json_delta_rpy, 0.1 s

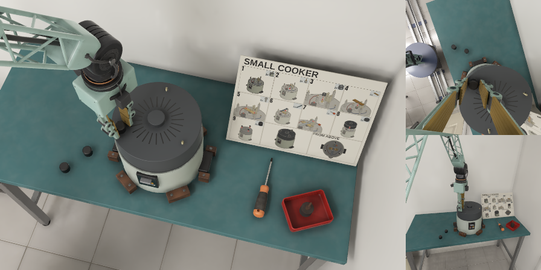R 678 -328 1013, 0 0 -100, 90 -44 0, 39. Base. Camera 168 -679 2141, 43 10 -90, 24 -97 0

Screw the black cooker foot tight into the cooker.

{"arm": {"rotation": {"roll": 0.0, "pitch": 0.0, "yaw": 0.3}}}
